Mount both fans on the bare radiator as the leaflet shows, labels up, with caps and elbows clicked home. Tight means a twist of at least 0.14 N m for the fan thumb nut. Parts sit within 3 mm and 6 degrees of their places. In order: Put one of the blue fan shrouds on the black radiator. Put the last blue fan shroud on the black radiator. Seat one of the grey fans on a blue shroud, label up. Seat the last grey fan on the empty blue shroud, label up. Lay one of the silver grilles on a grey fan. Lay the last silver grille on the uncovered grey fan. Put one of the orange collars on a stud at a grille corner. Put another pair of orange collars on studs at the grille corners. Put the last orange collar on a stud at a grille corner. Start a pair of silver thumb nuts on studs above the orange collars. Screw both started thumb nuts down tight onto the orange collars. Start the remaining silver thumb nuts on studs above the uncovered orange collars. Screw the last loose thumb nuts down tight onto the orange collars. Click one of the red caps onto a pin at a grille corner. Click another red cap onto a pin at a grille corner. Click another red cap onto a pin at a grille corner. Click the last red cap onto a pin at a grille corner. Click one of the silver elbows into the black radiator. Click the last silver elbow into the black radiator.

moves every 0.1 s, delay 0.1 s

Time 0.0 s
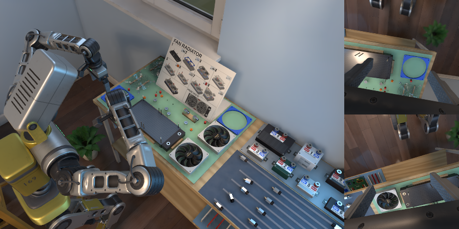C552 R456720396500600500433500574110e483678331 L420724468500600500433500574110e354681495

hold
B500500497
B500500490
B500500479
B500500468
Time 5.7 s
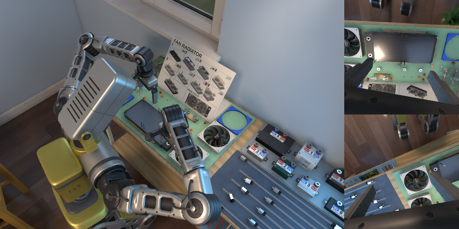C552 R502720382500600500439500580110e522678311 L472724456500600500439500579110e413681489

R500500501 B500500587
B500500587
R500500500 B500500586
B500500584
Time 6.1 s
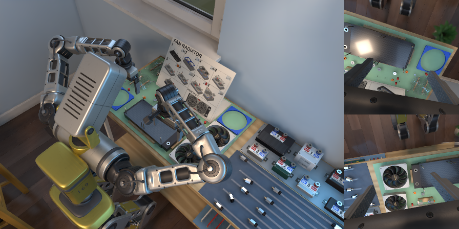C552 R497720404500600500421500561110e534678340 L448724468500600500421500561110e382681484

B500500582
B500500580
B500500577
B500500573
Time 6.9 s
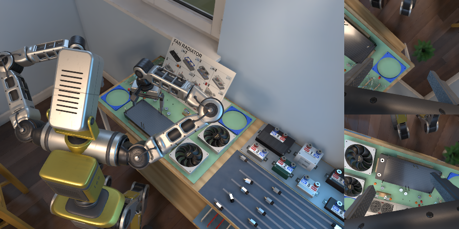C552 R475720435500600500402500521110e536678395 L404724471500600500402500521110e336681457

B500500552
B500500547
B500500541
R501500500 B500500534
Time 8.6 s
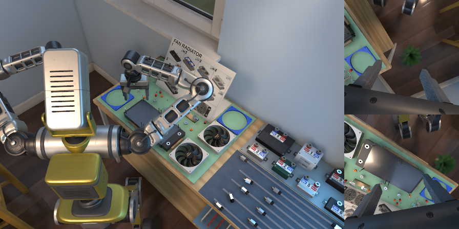C552 R465723447500600500400500499070e531683421 L384729469500600500400500491070e320682437

R558522503500510500460 L529546525500479500464
R560522503500511500486 L531548527500477500500e533514523
R561522502500510499500 L531548527501477500500
R561523502500510499500 L531548527501477500500
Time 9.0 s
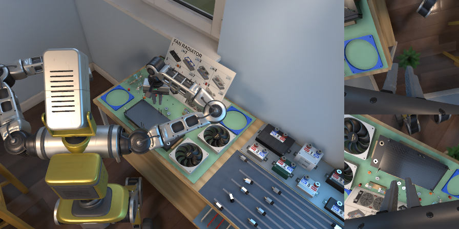C552 R489732448499600500401499513016e543699406 L396747479500600499408499462016e332688446

R560523503500511499500 L530548527501477499500
R560523503500511499500 L527545524501479499500
R561522503500510499500 L522539520501484500500
R561522503500510500500 L515529513500491500500
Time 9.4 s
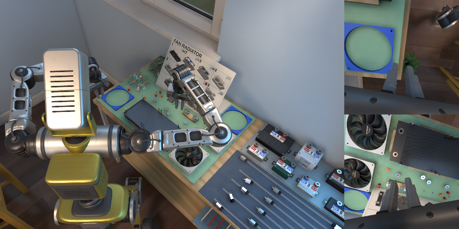C552 R514742449500600500404500528016e547712390 L408767490500600500425500434016e347698454

R561522503500511500500e498516483 L508519507
R560522503500511499500 L503509503501499499500
R560522504501510499500 L501503501
R561523504500510499500 L499500500500500500500
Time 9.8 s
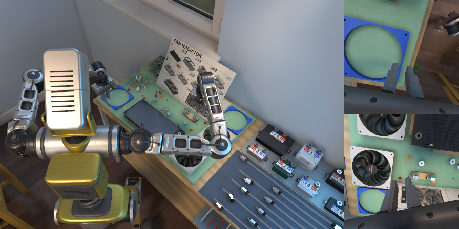C552 R540751450499600500409499543016e547719382 L412776494500600500430500428016e353704456

R561522504500510499500
R561522504501511499500 L500500500
R561522504501511499500
R561522505501510499500
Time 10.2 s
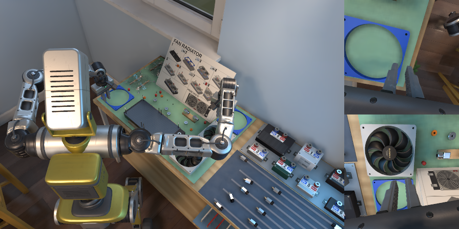C552 R565761451499600499417499556016e547717383 L412776494500600500430500428016e353704456

R559521505500510499500
R552520505500508499500
R544518505501506498500
R533515505501504498500
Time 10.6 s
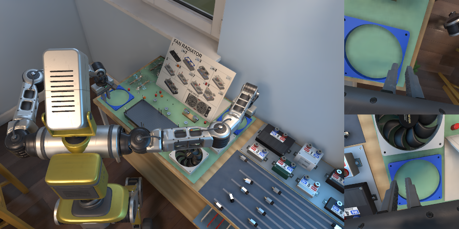C552 R589770452498600499426499567016e547712395 L412776493500600500430500428016e353704456

R521513504501502498500
R510509504
hold
R501500502
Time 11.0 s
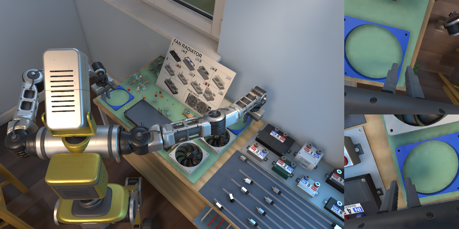C552 R599776452500600499428500570016e544712407 L412776493500600500430500428016e353704456

hold
hold
R500503501 L500503500
R500508501 L500508500
R500515502 L500514499
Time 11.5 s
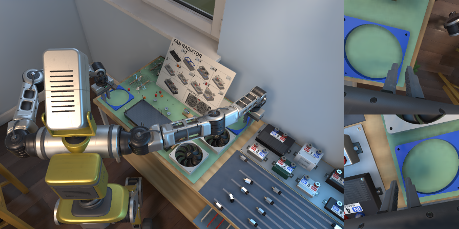C552 R599777453500600500428500569016e544712407 L412777493500600500430500428016e353704456

R500520502 L500519499
R500519502 L499519499
R500515501 L499516500
R500509500 L500510500
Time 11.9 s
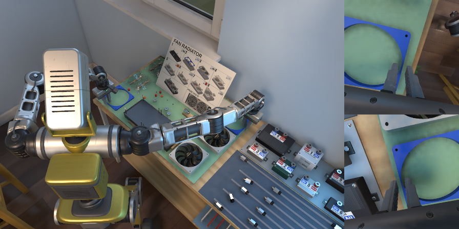C552 R599783453500600500428500569016e543715410 L412783493500600500430500428016e354708457

R500504500
R500501500
hold
R500500499500500500484 L500499500500500500484
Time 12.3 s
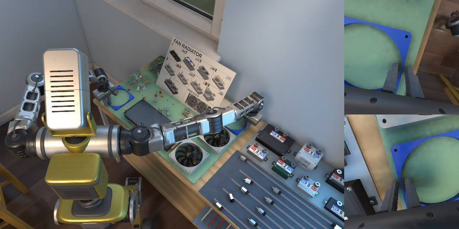C552 R599786454500600500428500570016e543716411 L412786493500600500430500428016e354709457

hold
L500500500
hold
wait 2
R500493500
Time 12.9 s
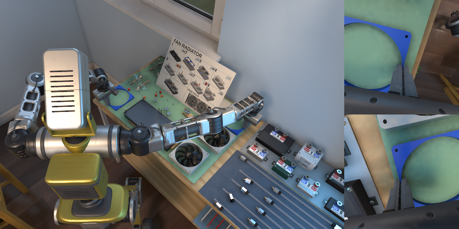C552 R599786453500600500428500569002e543716411 L412786493500600500430500428001e354709457

R500485498
R500477491500498500500
R498473482500495500500
R493476470500484501500
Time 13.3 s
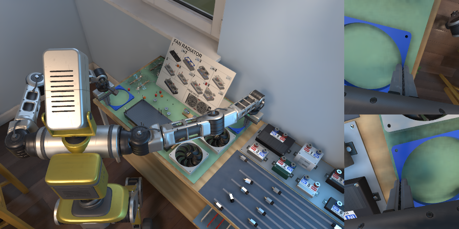C552 R599781452500600500427500569002e544713407 L412786493500600500430500428001e354709457

R486483462500472501500
R474488462500464501500e500522436
R461489468500461500500
R449490480500457500500
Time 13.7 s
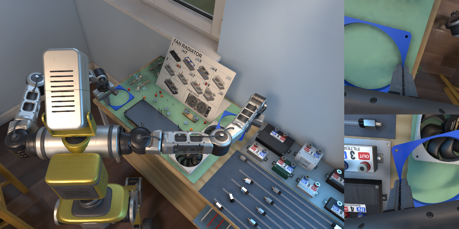C552 R593773438500600500408500539002e547717382 L412786493500600500430500428001e354709457

R441489491500454500500
R437488502499453501500e494508480
R436488509499453501500e497504491
R438489514499455501500e500501501
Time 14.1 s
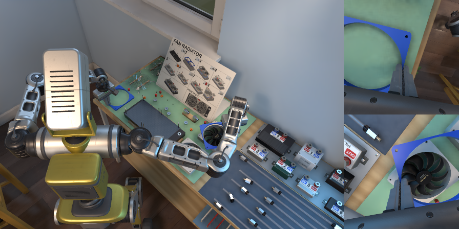C552 R573769432501600501401501484002e544723366 L412786493500600500430500428001e354709457

R440490517499460501500
R440490521499474502500
R439491523
R439494525
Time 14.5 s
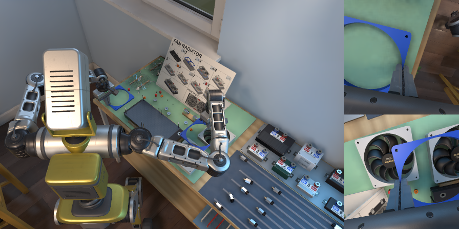C552 R545763439501600500429501429002e545722368 L412786493500600500430500428001e354709457

R439497526
R439499527
R441501528
R448501525
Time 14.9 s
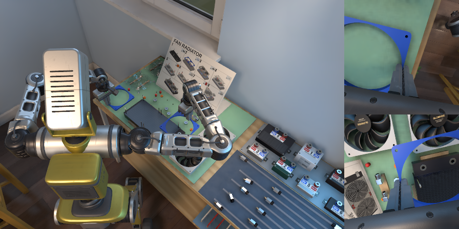C552 R520761450501600500431501428002e547715384 L412786493500600500430500428001e354709457

R456502521
R471504514
R484506508
R494506503
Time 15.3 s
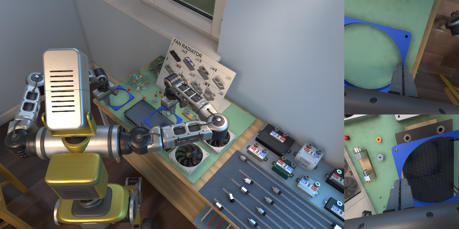C552 R502762458500600500430500428002e546709401 L412786493500600500430500428001e354709457

R498504501
hold
hold
hold
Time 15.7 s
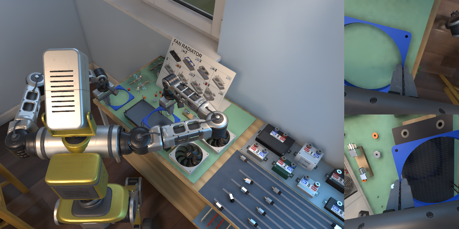C552 R501763459500600500430500428002e545709403 L412786493500600500430500428001e354709457

R499505500
R499509500
R499512500
R500513500e499498500
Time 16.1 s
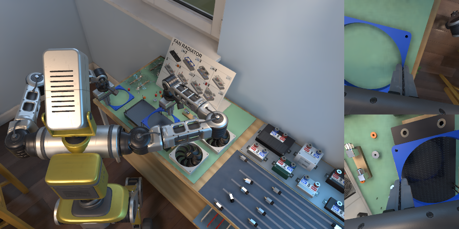C552 R500766459500600500430500428002e545710403 L412786493500600500430500428001e354709457

R500516500
R500518500
R500520500
R500520500
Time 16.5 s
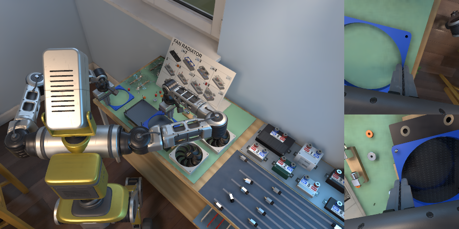C552 R500772459500600500430500428002e545710403 L412786493500600500430500428001e354709457

R500516500
R501510500
R500504500
hold
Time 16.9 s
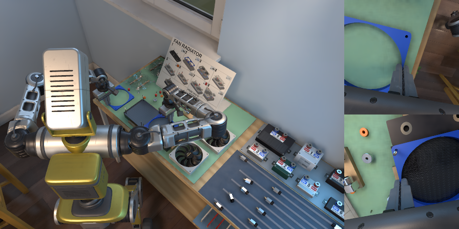C552 R500779459499600500430500428002e545711404 L412786493500600500430500428001e354709457

hold
R500500500
R500500500500499500515 L500499500
L501494499
R500499500500500500500 L503486498
R500493500 L509475493
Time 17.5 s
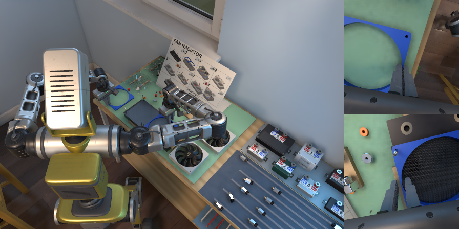C552 R500779459500600500431500428017e545711404 L412785493500600500430500428001e354709457

R500484500 L515465486
R500473500 L523459479e509473497
R502466499 L530459474
R508471494 L536468468
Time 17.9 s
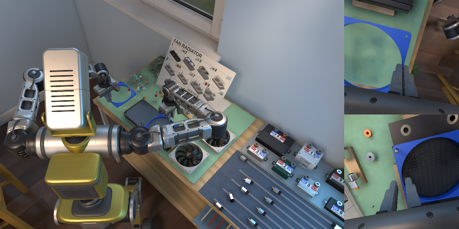C552 R500772459500600500431500428017e545710403 L418772488500600500430500428001e356701456

R517481487 L541479464
R530491477500501500500 L544490462
R542497468 L545495461
R549504462500501500500e498526441 L541499464
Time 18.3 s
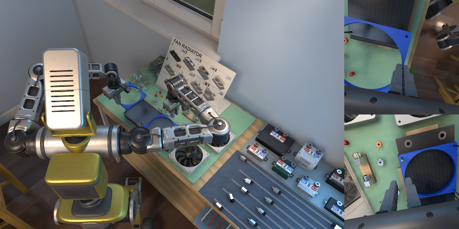C552 R507763454500600500430500428017e547712393 L435762473500600500430500428001e367694455

R551509461 L535500469
R551513462500502500500 L524502479
R551515462 L514503487
R546517464499501499500e484514459 L506504495
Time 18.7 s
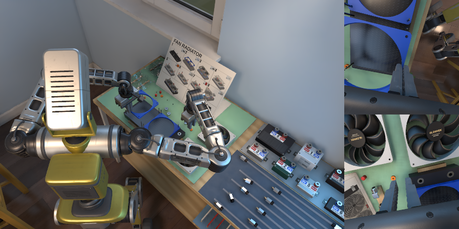C552 R529766438499600501429500430017e545722368 L450762460499600500430500428001e379694452

R540517469499501499500e485513468 L502503499
R528516480
R515513489
R506508496 L500500500
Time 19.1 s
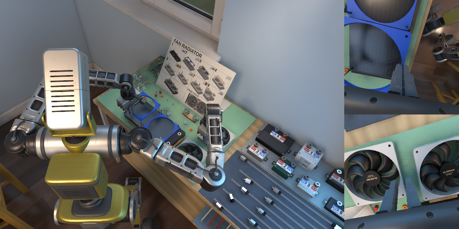C552 R545773425499600500428499431017e539727354 L451763459500600500430500428001e381694452

hold
hold
hold
hold
R499503501 L500504500
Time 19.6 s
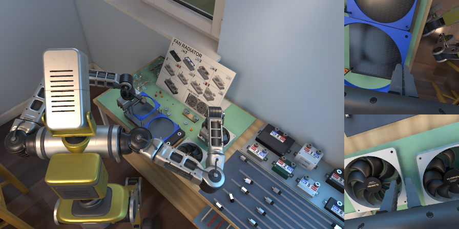C552 R547775424500600500428500431017e538727353 L451763459500600500430500428001e381694452

R499507501 L499509500501499499500
R499512501 L499512500
R499514500 L499513500
R500512500 L500516499
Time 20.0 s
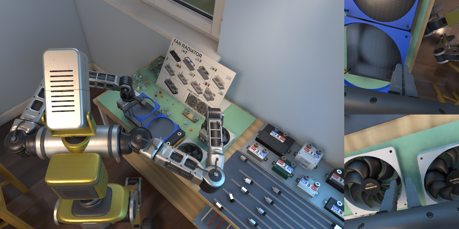C552 R546779425500600500428500431017e538727353 L451767459501600501431501427001e381696453

R500509500 L500519500
R500505500 L500520500
R500502500500500500484 L500519500
R500500500 L500515500
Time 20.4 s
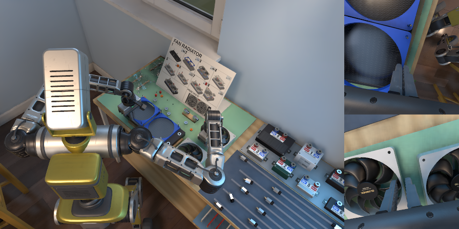C552 R546782425500600500428500431014e538726353 L451775459501600501431501428001e381700453

L500510500
L500505500
hold
hold
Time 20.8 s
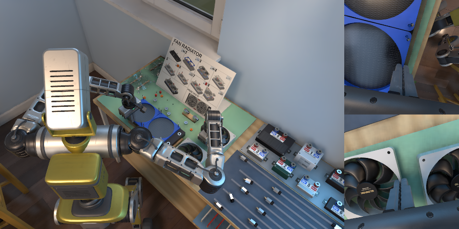C552 R546782425500600500428500431002e538726353 L451779459501600501431501428001e382702454

R499494499 L500500500500500500515
R497488498 L500499500
R490481496500504500500e497504495 L500493500
R480475495500509500500e497503494 L500485500500500501500e501489498
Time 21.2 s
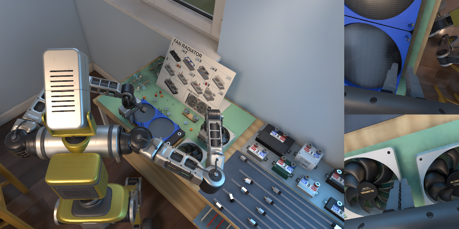C552 R545779424500600499428499431002e538726353 L451778459501600500431501428016e382702454

R467470500501517499500e501493499 L500475500e499484497
R457468507500524500500e508482509 L499467501e496482497
R450468516500530500500e515480525 L496471505500497500500e492485499
R446470523500534500500e519484541 L491480509499492500500e490489500
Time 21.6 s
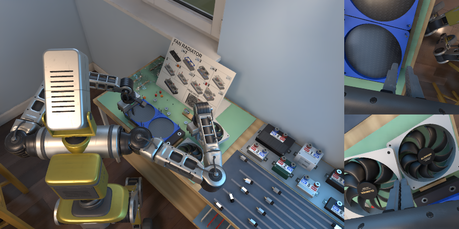C552 R533768424500600500414500449002e539724353 L451769459500600501431500428016e381696453

R444478530500536500500 L485488516499480500500
R443486533500537501500 L480492523500467500506
R443492536500538501500 L475496528500457500500
R443496538501539500500 L472498531500452500500
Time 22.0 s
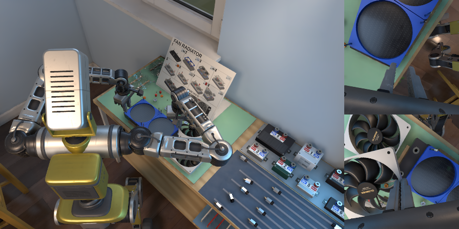C552 R507758437500600499400500506002e546716375 L444762467500600500461500408022e376692453

R445498538501538500500 L470497532500450500500
R449499536500535501500e485483572 L470497532500449500500
R457499531500530501500e482484559 L470497532500449500500
R466500526501524500500 L470498532500449500500
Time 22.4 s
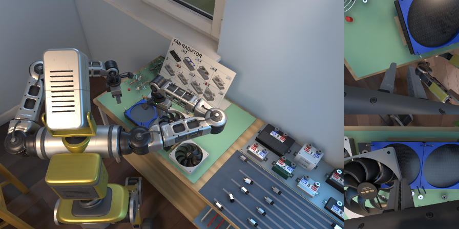C552 R485757452500600499417500555002e544709406 L431761480500600500533500406022e367690453

R477502518501514500500 L471498531500449501500
R486504511 L472498531500450501500
R494503505500501500500 L474497529501454500500
R498502502 L476497525501460500500e495497499
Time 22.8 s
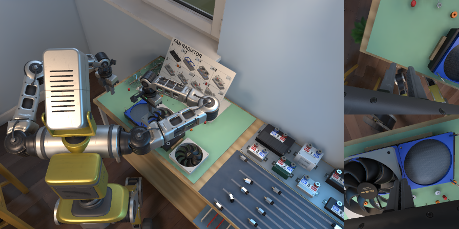C552 R476759458500600500427500569002e538706420 L419760493500600500588500453022e362689453

R500501500 L482498519500473500500e498498499
L488499513500486500500
L494500506
hold
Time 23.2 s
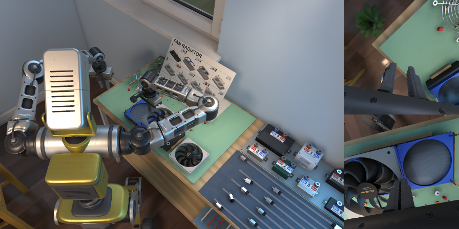C552 R476759459500600500428500569002e538706421 L412760501500600500599500485022e360689453

L500500500
hold
R500500500
R500503500499500499500
R500507501498500498500
R500510501
